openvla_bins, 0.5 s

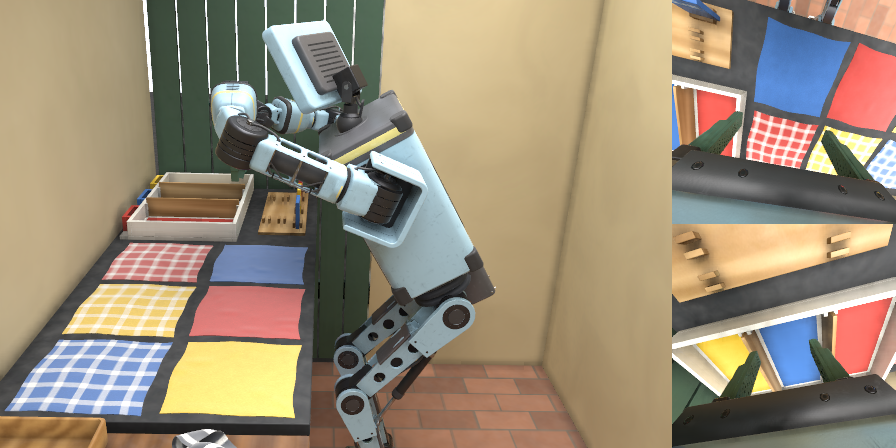R -316 -179 2154, -29 89 34, 1 36 -93, 68. L -269 -147 1745, -3 93 36, 2 36 -93, 110. Base. Camera 1569, 3 -93 -36

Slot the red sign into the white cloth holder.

194 112 164 127 118 153 207 128 128 128 128 128 128 255 128 128 128
